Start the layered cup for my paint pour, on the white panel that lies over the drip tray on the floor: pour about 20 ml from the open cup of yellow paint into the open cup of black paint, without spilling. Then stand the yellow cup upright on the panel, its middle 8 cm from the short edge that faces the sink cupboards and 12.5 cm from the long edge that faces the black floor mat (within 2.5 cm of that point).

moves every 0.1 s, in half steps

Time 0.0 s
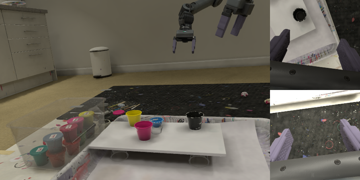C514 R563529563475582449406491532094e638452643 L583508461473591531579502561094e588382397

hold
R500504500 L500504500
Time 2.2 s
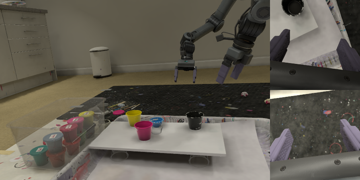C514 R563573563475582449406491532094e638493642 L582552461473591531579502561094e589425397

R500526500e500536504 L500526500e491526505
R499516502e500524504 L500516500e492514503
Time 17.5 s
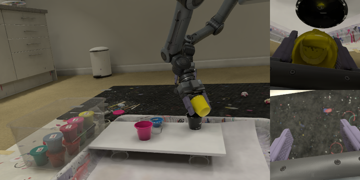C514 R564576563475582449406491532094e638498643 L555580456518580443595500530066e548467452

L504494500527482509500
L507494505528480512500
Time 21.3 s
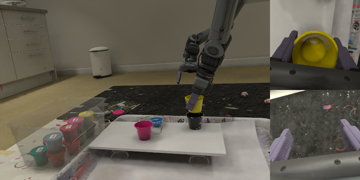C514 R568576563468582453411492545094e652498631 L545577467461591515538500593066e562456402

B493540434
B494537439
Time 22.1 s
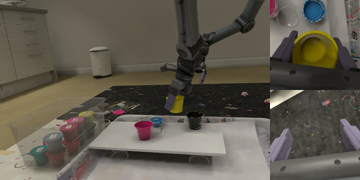C514 R573576561458582461424491564094e672498609 L529576473465591524558501581066e532456406

hold
hold
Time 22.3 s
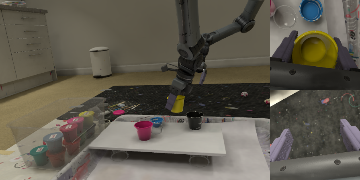C514 R574576563458582462424491564094e672498609 L530577474465591524558500582066e532456406

hold
hold
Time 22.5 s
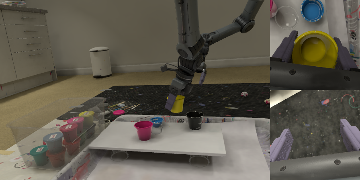C514 R573576562458582461424491564094e672498609 L529576473465591524558500582066e532456406

hold
hold
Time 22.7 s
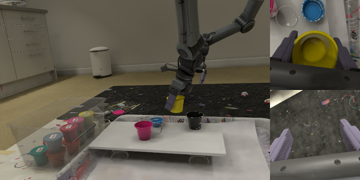C514 R573576562458582461424491564094e672498609 L529576473465591524558500582066e532456406

hold
hold
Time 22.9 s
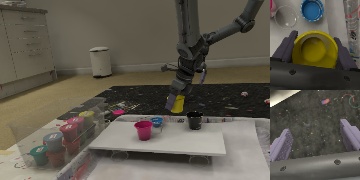C514 R573576562458582462424491564094e672498609 L529577474465591524558500582066e532456406

hold
hold
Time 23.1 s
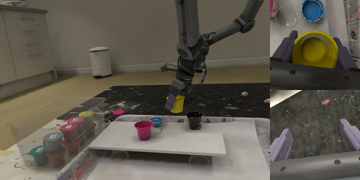C514 R573576562458582461424491564094e672498609 L529576473465591524558500582066e532456406

L462500503500498500500
L420500504
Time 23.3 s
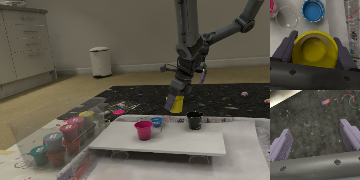C514 R574576562458582462424492564094e672498609 L526577473465590524557501582066e532455406

L400498505500498500500
L396496503
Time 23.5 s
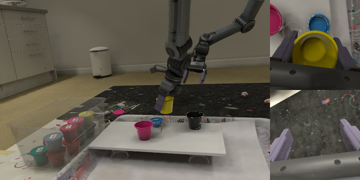C514 R573576562458582462424491564094e672498609 L515577474465590524557500582066e531454407

L396496503500498500500
L400498505500498500500
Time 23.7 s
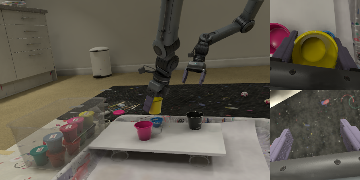C514 R573576562458582462424491564094e672498609 L503576474465590524556500583066e530453408

L400500505500498500500
L398500505500498500500
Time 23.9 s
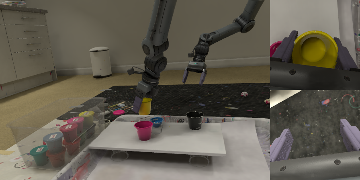C514 R573576562458582462424491564094e672498609 L495576475465590524556500583066e528454411

L396498505500498500500e479504535
L398500505e477508543
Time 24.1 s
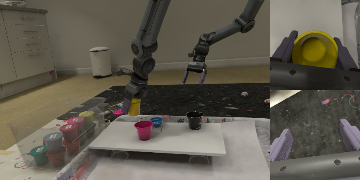C514 R573576562458582462424491564094e672498609 L484576475465591523555500583066e526455415

L408514504500498502500
L424534504500496500500
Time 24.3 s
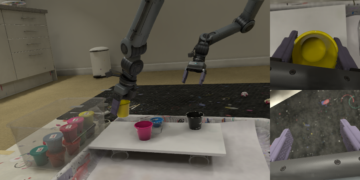C514 R573576562458582462424491564094e672498609 L470577476464590523555500584066e523457420

L458556503
L488570500
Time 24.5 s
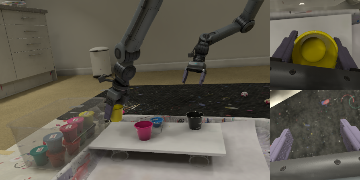C514 R573576562458582462424491564094e672498609 L464583476465591523553499585066e522461426

L502564498
L504546498
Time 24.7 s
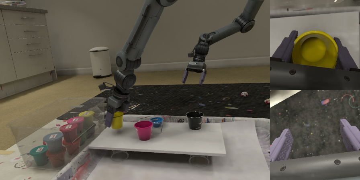C514 R573576562458582462424491564094e672498609 L464591477464591523554500584066e523467431

L502530498
L498520498
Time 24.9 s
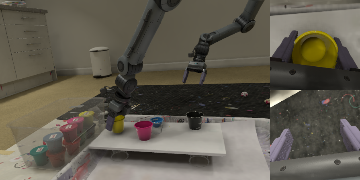C514 R573576562458582462424492564094e672498609 L464594476464591523553500585066e523469433

L498510500
L500502500
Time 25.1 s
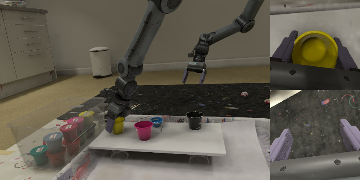C514 R573576562458582462424491564094e672498609 L464596476464591523554500584066e523471433

hold
hold
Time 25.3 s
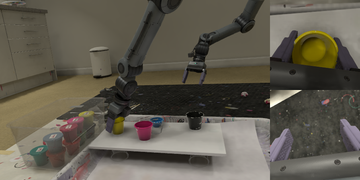C514 R573576562458582462424491564094e672498609 L464596476464591523553500585066e523471433

hold
L500500500
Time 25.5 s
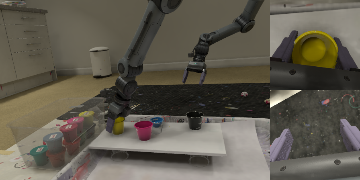C514 R573576562458582462424491564094e672498609 L464596476464591523553500585066e523471433

hold
L500500500500500500528
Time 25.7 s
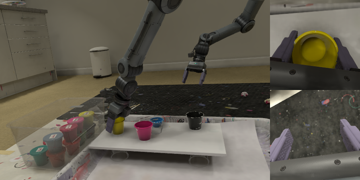C514 R573576562458582462424491564094e672498609 L464596476464591523553500585066e523471433

hold
hold
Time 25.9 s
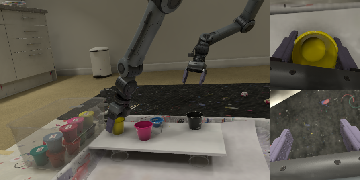C514 R573576562458582462424491564094e672498609 L464596476464591523553500585066e523471433

hold
hold
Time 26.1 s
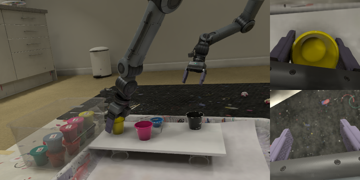C514 R573576562458582462424491564094e672498609 L464596476464591523553500585081e523471433

hold
hold
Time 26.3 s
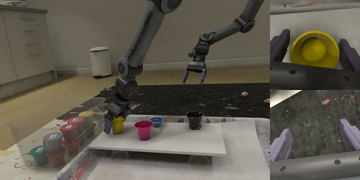C514 R573576562458582462424491564094e672498609 L464596476464591523553500585094e523471433

hold
L504490498
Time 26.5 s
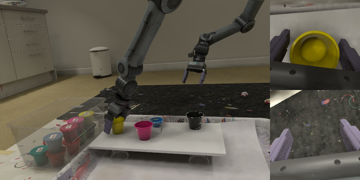C514 R573576562458582462424491564094e672498609 L464596476464591523553500585094e523471433

L512470492
L518450488
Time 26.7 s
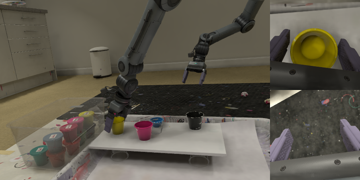C514 R573576562458582462424491564094e672498609 L466593476464591523553500585094e523468430

L522434483
L524426483
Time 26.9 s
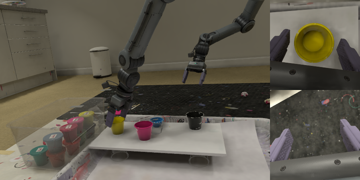C514 R573576562458582461424491564094e672498609 L468585474464590523553500585094e523462424

L526422483
L526426487
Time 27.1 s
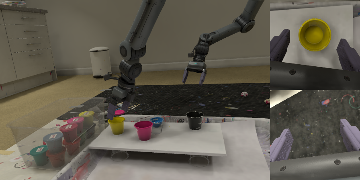C514 R573576562458582461424492564094e672498609 L470579472464590523553500585094e525456417

L524434487
L516450490
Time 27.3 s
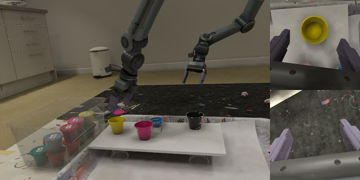C514 R573576562458582461424492564094e672498609 L474569470464590523553500585094e527451411

L506478496
L502496500500500500500
